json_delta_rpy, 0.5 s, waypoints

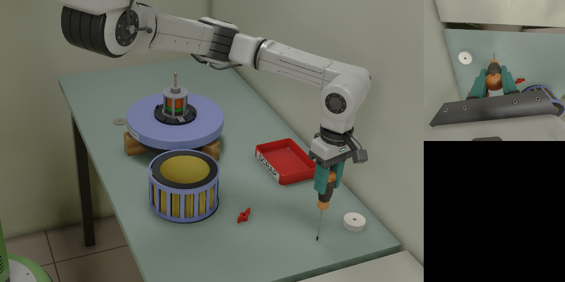R 765 180 169, -1 1 -100, -66 -75 0, 30. Base. Camera 760 -981 998, -18 82 -54, 97 24 3

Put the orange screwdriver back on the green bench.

{"arm": {"position": {"x": -14.0, "y": 11.4, "z": -2.1}, "rotation": {"roll": 0.0, "pitch": 0.0, "yaw": -0.3}, "grip": 0.30}, "base": {"forward": 0.3, "left": 0.0, "turn_left": 0.0}}
